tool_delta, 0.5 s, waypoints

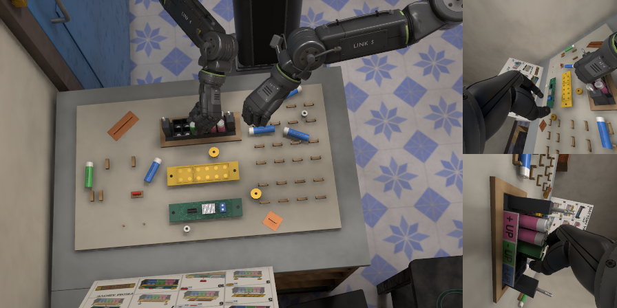R -163 1295 516, -69 63 -36, 47 2 -88, 12, tips 13 22 105, 13 56 105, 6 37 58, -8 35 51, -18 33 46. L -11 1162 478, -10 97 -20, 79 20 58, 11, tips 13 -23 105, 13 -56 106, 5 -37 62, -8 -34 55, -18 -33 50. Base. Camera 1364, -5 95 32, 100 6 0

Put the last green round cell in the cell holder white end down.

R448494469501509512499t500501500i500500500m500500504r500500503l501500504 L500499500499500500501t501501500i500500500m500500500r500500500l500500500 B500500500
